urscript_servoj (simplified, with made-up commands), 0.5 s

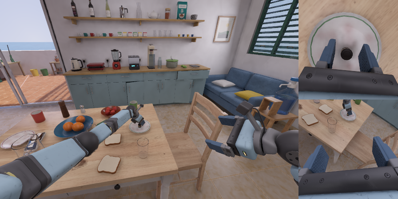R joints 38 24 -33 126 -128 69 -21, 526 -53 388, 48 78 -40, 86 -32 40, 94. L joints 56 21 -33 34 -128 55 -26, 862 419 55, 47 -17 -86, -34 -94 0, 50. Torso joints 313. Camera 152 36 664, 82 35 -45, 39 -92 0
right: servoj([0.6641, 0.4134, -0.5788, 2.2075, -2.2384, 1.1974, -0.3685])
right: rq_move(0)
left: servoj([0.9693, 0.3720, -0.5810, 0.5848, -2.2426, 0.9630, -0.4520])
left: rq_move(118)
set_torso([0.313])

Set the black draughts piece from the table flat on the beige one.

left: servoj([0.8852, 0.5038, -0.5414, 0.9400, -2.2736, 1.1450, -0.2960])
